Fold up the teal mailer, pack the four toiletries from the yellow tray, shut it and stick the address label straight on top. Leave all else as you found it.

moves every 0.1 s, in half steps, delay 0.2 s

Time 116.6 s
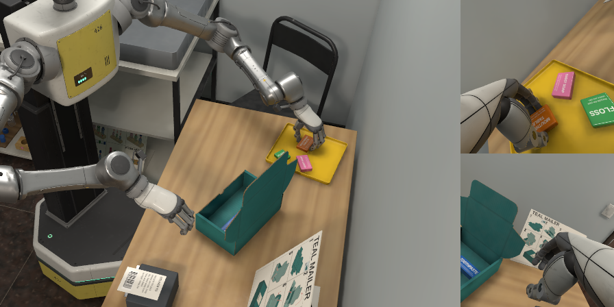C546 R480791465529596503585476453036t514525634i525577635m506577635r489578631e361732447 L586841594500600500417500556041t514477634i525420635m507420635r489421631e506782674

L497434499t500488498
L495414496t500488498
L480414477500502500500t500488498
L462428455500504500500t500488498e518476490
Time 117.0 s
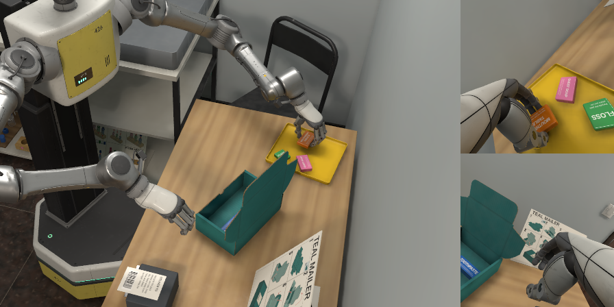C546 R480791465529596503585476453036t514525634i525577635m506577635r489578631e361732447 L586831594500600500417500556041t514477634i525420635m507420635r489421631e508777677

L446452438500504500500t500488498r500502500
L434472424500506500500t500488498
L427486417500506500500t500488498
L428488419500506500500t500488498
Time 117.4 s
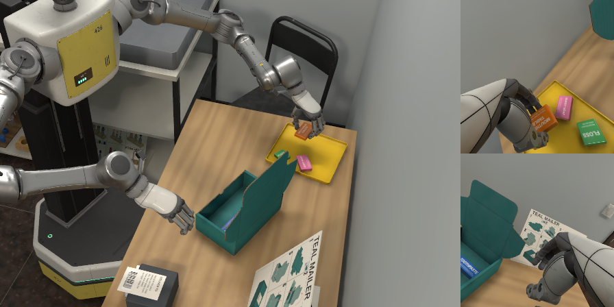C546 R480791465529596503585476453036t514525634i525577635m506577635r489578631e361732447 L577818584500600500418500558041t514477634i525420635m507420635r489421631e510775673

L426490420t500488498
L426490420500504500500t500488498
L426490420t500488498
L424492421499504503500t500488498e503516433
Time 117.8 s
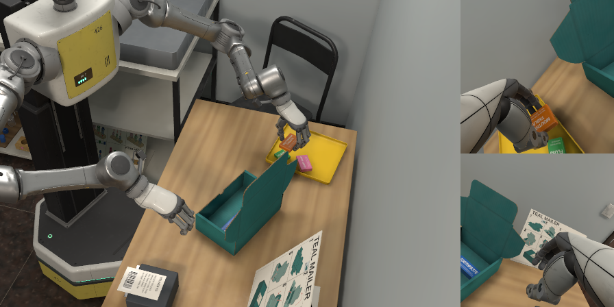C546 R480791465529596503585476453036t514525634i525577635m506577635r489578631e361732447 L562816565501600500421500561041t514477634i525420635m507420635r489421632e511781662

L424492421t500488498e502514431
L427494421500502500500t500488498e497516425
L429494420500502500500t500488498e494516420
L431496416t500488498e490514415
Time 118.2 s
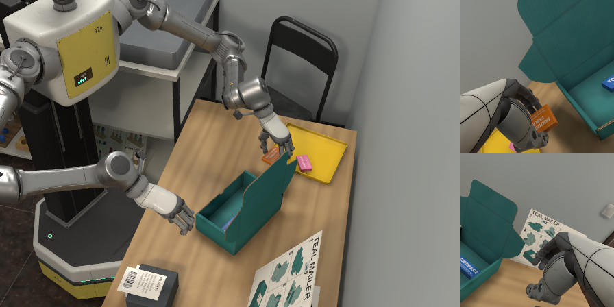C546 R480791465529596503585476453036t514525634i525577635m506577635r489578631e361732447 L547815548500600500422500562041t514477634i525420635m507420635r489421632e511784648

L437506417t500488498e486514415
L447518422t500488498e480516421
L468544442t500488498e478520443
L490564463t500488498e477524467
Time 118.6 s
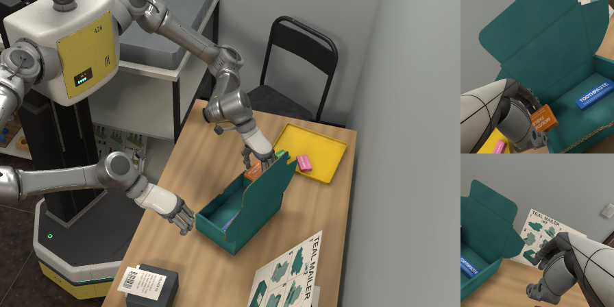C546 R480791465529596503585476453036t514525634i525577635m506577635r489578631e361732447 L533816529500600500422499563041t514477634i525420635m507420635r489421632e509788630

L506574481t500488498e478524486
L512572489t500488498i499507499e480522492
L511558498t500488498e485518496
L506544501t500488498e487514499
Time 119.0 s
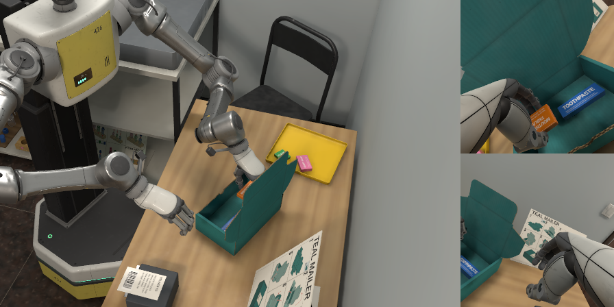C546 R480791465529596503585476453036t514525634i525577635m506577635r489578631e361732447 L531829521499600501422499563041t514477634i525420635m507420635r489421632e504792625

L504534502t500488498r500503499e490512500
L504530502t500491498i500505499m500502500r500502500e492510498
L501518502t500497500i500502500m500501500r500501500
Lt500501500i500499500m500499500r500499500
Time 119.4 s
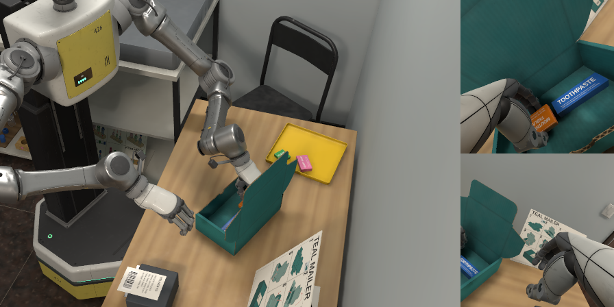C546 R480791465529596504585476453036t514525634i525577635m506577635r489578631e361732447 L533839520500600500422499563041t514477634i525420635m507420635r489421631e502795625

hold
Li500499500m500499500r500498500
Lt500501500i500499500m500498500
Lt500503500i500497500m500497500r500497500
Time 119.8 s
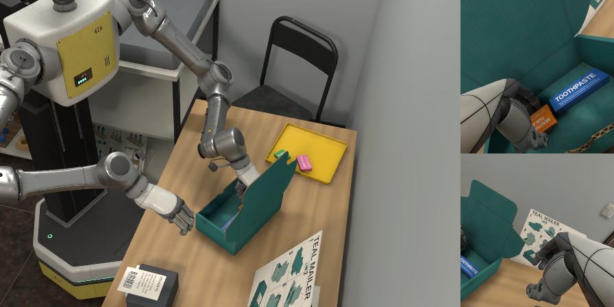C546 R480791465529596504585476453036t514525634i525577635m506577635r489578631e361732447 L533841520500600500422500563044t514479634i525419635m507419635r489420631e502795625

Lt499507500i500494500m500494500r500493500
Lt499506500i500495500
Lm500497500
Lt500501500
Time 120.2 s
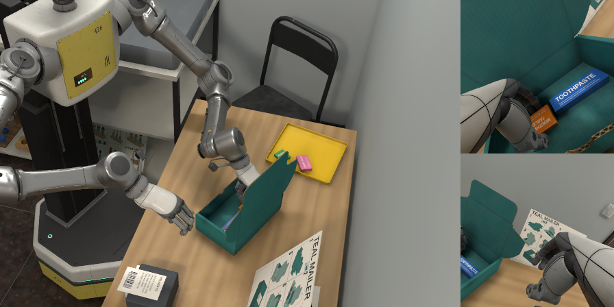C546 R480791465529596504585476453036t514525634i525577635m506577635r489578631e361732447 L533841520500600500422500563053t513484634i525415635m507414635r489415632e502795625

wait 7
L501498504
hold
hold
hold
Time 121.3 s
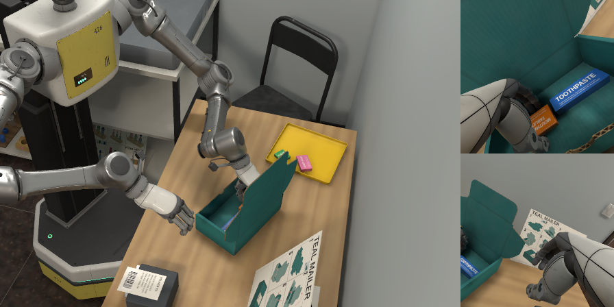C546 R480791465529596504585476453036t514525634i525577635m506577635r489578631e361732447 L533841521500600500422500563056t513486634i525413635m507413635r488412632e502795625

L499476503
L496450505
L491426511
L488416518
L494412531e527468515
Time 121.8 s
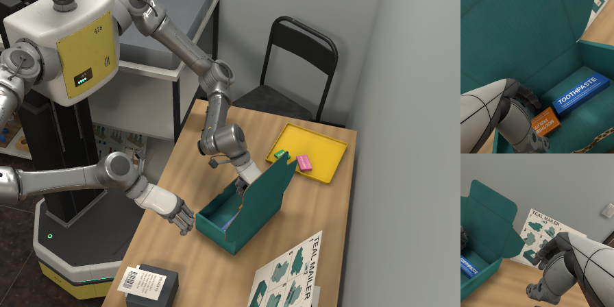C546 R480791465529596504585476453036t514525634i525577635m506577635r489578631e361732447 L532834521500600500422500563056t513486634i525413635m507413635r489412632e504793626

L505422547
L529446565
L551472579500498500500
L568490579500492500500
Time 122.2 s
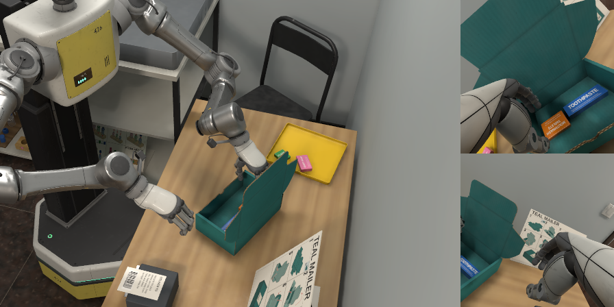C546 R480791465529596504585476453036t514525634i525577635m506577635r489578631e361732447 L532817528500600499422500563056t513486634i525413635m507413635r489412632e509787633

L578498572501484502500
L584502559501476502500e510484529
L584506545500470500500e508486512
L579508538502466499500
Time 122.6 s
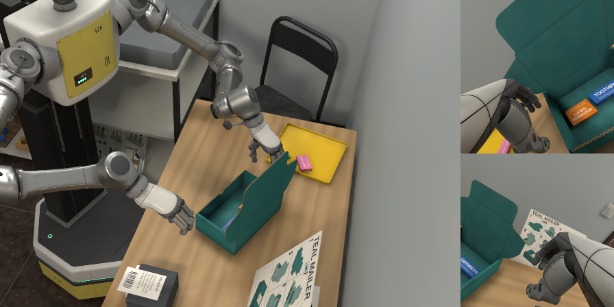C546 R480791465529596504585476453036t514525634i525577635m506577635r489578631e361732447 L547815544499600500417500556056t513486634i525413635m507413635r489412632e511785645

L570508535502464499500
L557508534501462497500
L548510535501464497500
L542510537501464497500
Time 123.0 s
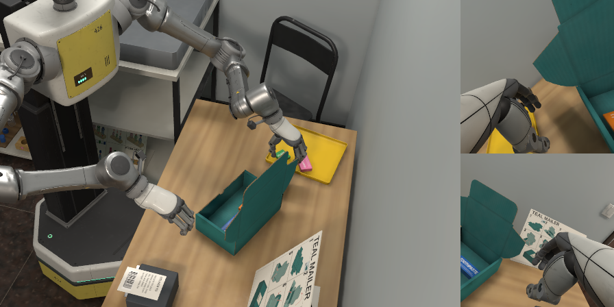C546 R480791465529596504585476453036t514525634i525577635m506577635r489578631e361732447 L562817552499600500407499537056t513486634i525413635m507413635r489412632e512784645

L536510536499464498500
L532510536500464500500
L529510536502464499500
L528510537502464499500e503498486
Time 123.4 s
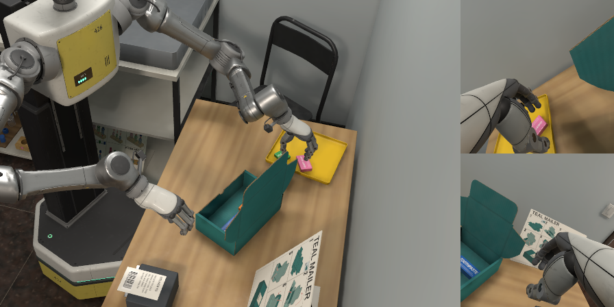C546 R480791465529596503585476453036t514525634i525577635m506577635r489578631e361732447 L572819559500600500401500511056t513486634i525413635m507413635r489412632e511785643

L526510535502466499500
L516506523500480500500
hold
L499498503
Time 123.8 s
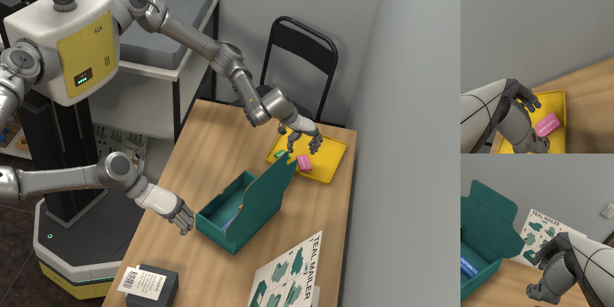C546 R480791465529596503585476453036t514525634i525577635m506577635r489578631e361732447 L579822567500600500402500482056t513486634i525413635m507413635r489412632e511786641

hold
L501502502
L507522503
L515544504
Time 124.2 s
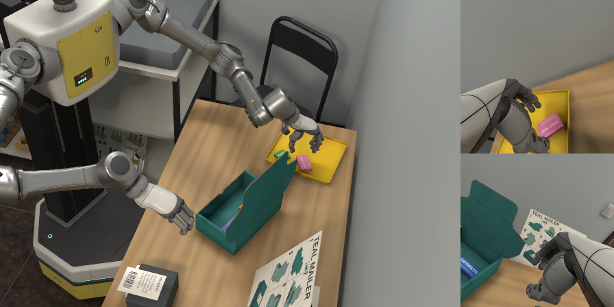C546 R480791465529596503585476453036t514525634i525577635m506577635r489578631e361732447 L579822568500600500402500482056t513486634i525413635m507413635r489412632e511786641

L518554505499502498500
L516554506
L509544506
L502534503
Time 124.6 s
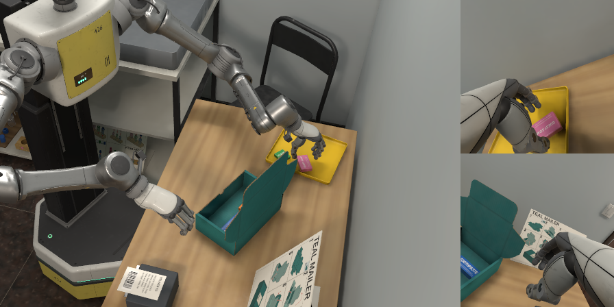C546 R480791465529596503585476453036t514525634i525577635m506577635r489578631e361732447 L583833568500600500402500483056t513486634i525413635m507413635r489412632e509788640

L500528500
L498524501
L498514501500500500500
hold
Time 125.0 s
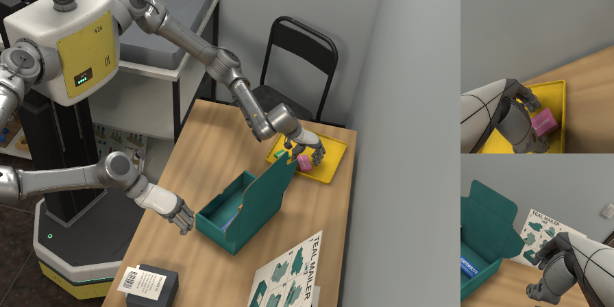C546 R480791465529596503585476453036t514525634i525577635m506577635r489578631e361732447 L583840569500600500401500483056t513486634i525413635m507413635r489412632e507790639

hold
Lt500498500i500502500m500501500r500502500
Lt501494500i500505500m500505500r500505500
Lt501491500i500509500m500508500r500509500
Lt502490500i500511500m500510500r500510500
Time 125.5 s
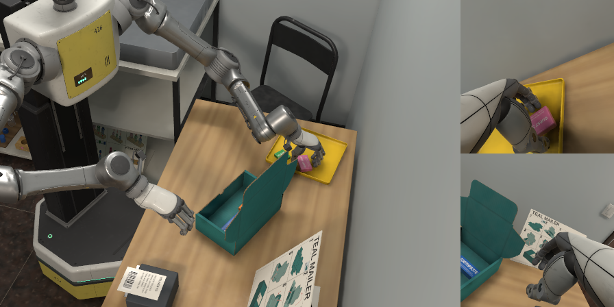C546 R480791465529596504585476453036t514525634i525577635m506577635r489578631e361732447 L583841569500600500402500483053t513484634i525414635m507414635r489414632e507791638

Lt500499500i500501500m499500500r500505500
Lt500495499i500502499m499500500r500504500
Lt501490498i499504499m500501500
L499500503t501487498i499506499r500503499
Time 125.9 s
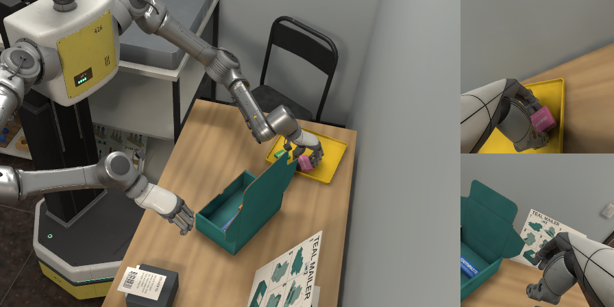C546 R480791465529596504585476453036t514525634i525577635m506577635r489578631e361732447 L583841569500600500402500483042t514478634i525421635m506419635r489422632e507791638

Lt500489498m500503499r500503499
Lt501488498i500508499m500503499
Lt500488498
Lt500488498
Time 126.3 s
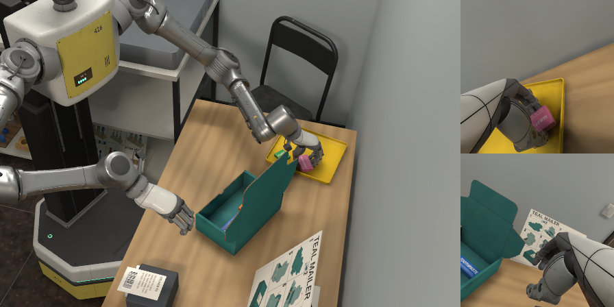C546 R480791465529596504585476453036t514525634i525577635m506577635r489578631e361732447 L583841569500600500402500483038t514476634i524421635m506421635r488423631e507791638

Lt500488498
Lt500488498
Lt500488498
L498496501t500488498
L498482501t500488498
L498462501t500488498e513484501
L498436501t500488498e518474505
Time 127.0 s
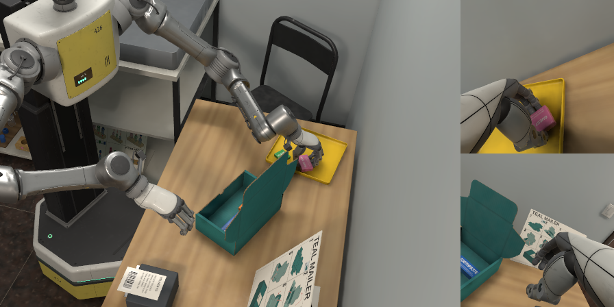C546 R480791465529596504585476453036t514525634i525577635m506577635r489578631e361732447 L583840569500600500402500483038t514476634i525422635m506422635r488423631e507790639

L496418498500504500500t500488498
L485418488500514500500t500487497
L473432478500524500500t500487497
L468454471500532500500t500487497
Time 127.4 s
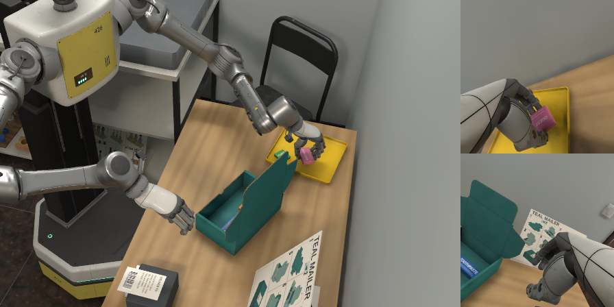C546 R480791465529596504585476453036t514525634i525577635m506577635r489578631e361732447 L583827568500600500401500485038t514476634i525422635m506422635r488423631e511785641

L465472466500536500500t500488498
L459486465501536502500t500488498
L455490465500536500500t500488498
L450490466498538501500t500487498e504494509
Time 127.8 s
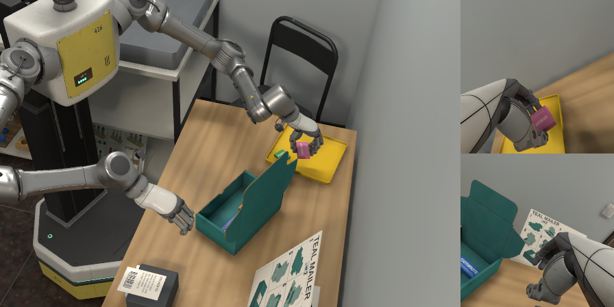C546 R480791465529596504585476453036t514525634i525577635m506577635r489578631e361732447 L576818561500600500400500509038t514476634i525422635m506422635r488423631e512784643

L443490466498538501500t500487497
L433490466498536501500t500487497
L423490465500536500500t500488497
L414492462501534502500t500488498
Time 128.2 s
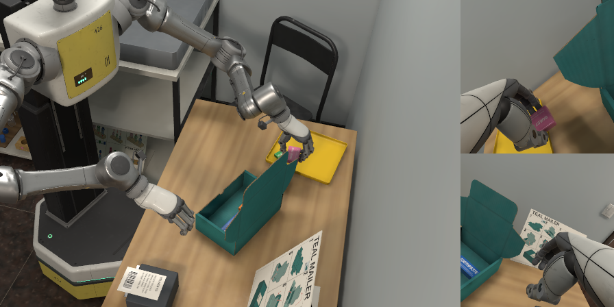C546 R480791465529596504585476453036t514525634i525577635m506577635r489578631e361732447 L565817553500600500407500536038t514476634i525422635m506422635r488423631e512784646

L407492459499532503500t500488498
L409492448498526501500t500488498e496506473
L416494436500520500500t500487498
L428498426t500487497
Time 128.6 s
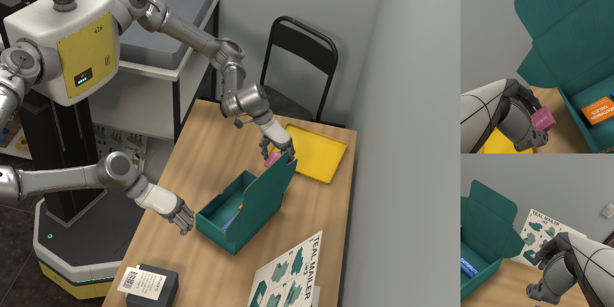C546 R480791465529596504585476453036t514525634i525577635m506577635r489578631e361732447 L546815544500600500418500558038t514476634i525422635m506422635r488423631e511785643

L438506423t500487497
L458530434499500503500t500488497
L481550450t500488498
L499564470t500488498
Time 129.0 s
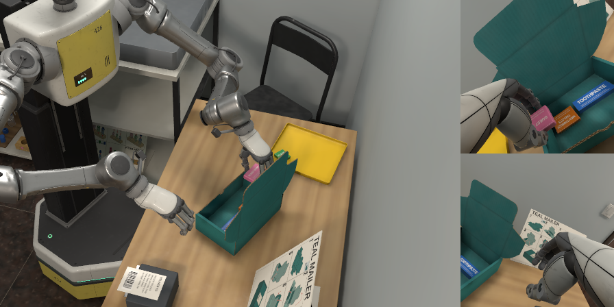C546 R480791465529596504585476453036t514525634i525577635m506577635r489578631e361732447 L532816528500600500422500563038t514476634i525422635m506422635r488423631e508788629

L512566485t500488498e485516488
L511556495t500487498
L507540500t500487497
L503532501t500487497
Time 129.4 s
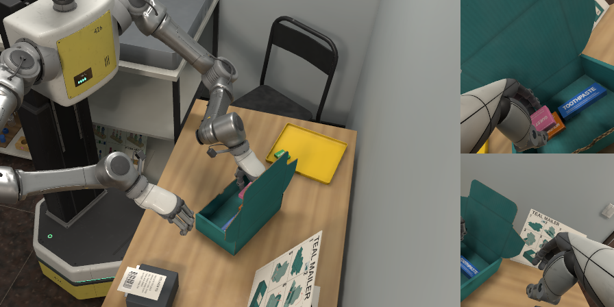C546 R480791465529596504585476453036t514525634i525577635m506577635r489578631e361732447 L532830521499600501422499563038t514476634i525422635m506422635r488423631e504792625

L504528502499500498500t500491498i499505499m500502500r500502500
L502518503t500497500i500502500m500501500r500501500
Lt500501500i500499500m500499500r500499500
hold
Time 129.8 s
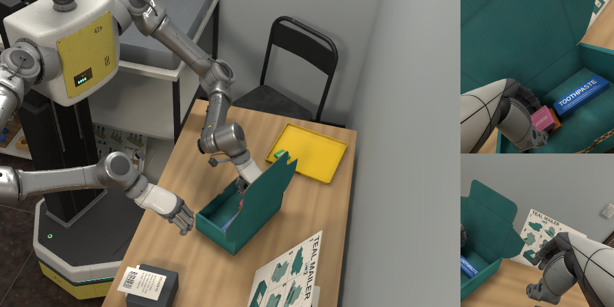C546 R480791465529596504585476453036t514525634i525577635m506577635r489578631e361732447 L533837521500600500422500563038t514476634i525422635m507422635r488423632e503794625

Li500499500m500499500r500499500
Lt500501500i500499500m500498500r500499500
Lt500503500i500497500m500497500r500497500
Lt499506500i500495500m500495500r500494500
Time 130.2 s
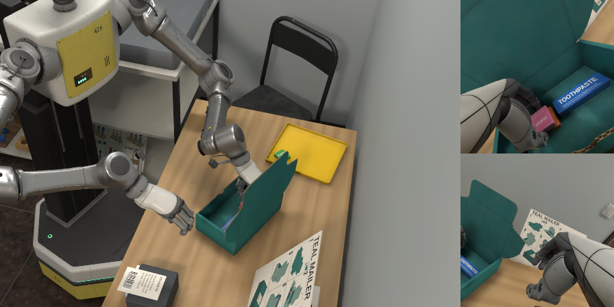C546 R480791465529596504585476453036t514525634i525577635m506577635r489578631e361732447 L533837521500600500422500563041t514478634i525420635m507421635r488422632e502794625

Lt499504500i500496500m500497500
Li500498500
hold
hold
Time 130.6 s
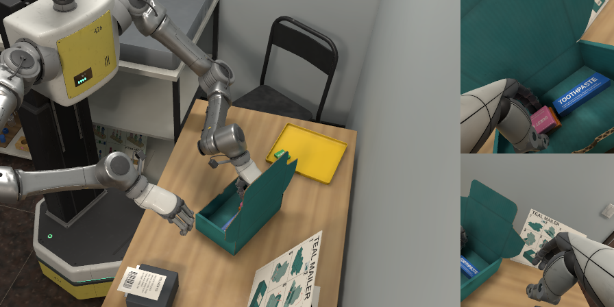C546 R480791465529596504585476453036t514525634i525577635m506577635r489578631e361732447 L533837521500600500422500563050t513483634i525416635m507416635r488416632e502794625

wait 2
L499476503
L496450505
L489428512
L486418522e523472509
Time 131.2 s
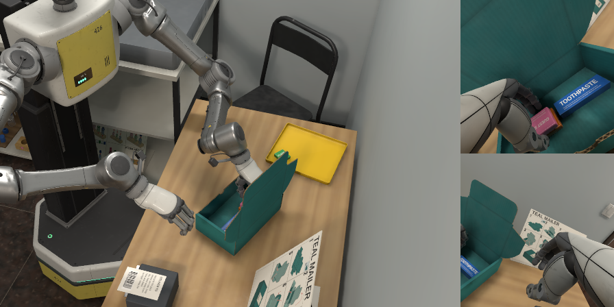C546 R480791465529596504585476453036t514525634i525577635m506577635r489578631e361732447 L533832521500600500422500563050t513483634i525416635m507416635r488416632e504793625

L498422540e528470527
L517436561m500499500
L538464578501498502500
L554484587501494502500
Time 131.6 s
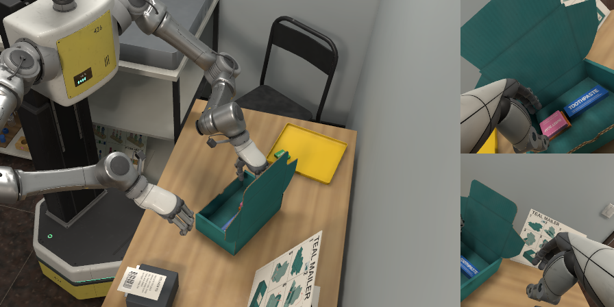C546 R480791465529596504585476453036t514525634i525577635m506577635r489578631e361732447 L533817529500600500422501563051t513483634i525416635m507416635r488416632e509788632

L556496585500484500500
L548500581500472500500
L538504571501466502500e499502537
L531504559502464499500e497502524
